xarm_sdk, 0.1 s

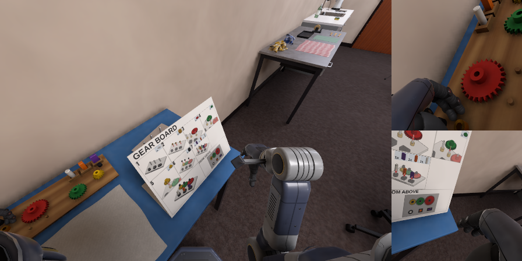R 387 -181 1010, 0 0 -100, 100 0 0, 96, tips 15 -12 123, 21 106 124, 4 106 125, -13 107 122, -28 104 102. L 230 670 865, 0 0 -100, -99 -13 0, 28, tips 15 -25 124, 24 -69 126, 6 -68 125, -10 -41 66, -22 -39 59. Base. Head 0 46. Camera 113 2 1478, 70 0 -72, 0 -100 0
right.set_servo_cartesian([387.0, -181.1, 1010.1, -179.9, 0.1, 90.0])
right.set_gripper_position(850)
right.move_thumb(15.0, -12.0, 123.1)
right.move_index(21.1, 105.6, 124.2)
right.move_middle(3.9, 106.3, 125.3)
right.move_ring(-12.5, 106.7, 121.6)
right.move_little(-28.2, 104.3, 102.2)
left.set_servo_cartesian([230.1, 670.4, 864.6, -179.9, -0.1, -82.5])
left.set_gripper_position(246)
left.move_thumb(15.5, -25.4, 124.0)
left.move_index(24.0, -68.7, 125.6)
left.move_middle(6.3, -67.6, 125.2)
left.move_ring(-9.7, -40.6, 65.5)
left.move_little(-21.6, -38.8, 59.4)
base.move(0.0, 0.0, 0.0)
head.move(0.1, 45.8)

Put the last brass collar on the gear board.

right.set_servo_cartesian([387.0, -181.0, 1010.2, -179.9, 0.0, 90.0])
left.set_servo_cartesian([229.2, 670.1, 863.3, -180.1, -0.1, -82.5])
left.set_gripper_position(180)
left.move_thumb(15.0, -28.2, 124.0)
left.move_index(24.0, -62.8, 125.6)
left.move_middle(6.3, -62.7, 125.2)
left.move_ring(-9.8, -40.7, 65.1)
left.move_little(-21.2, -39.2, 59.1)
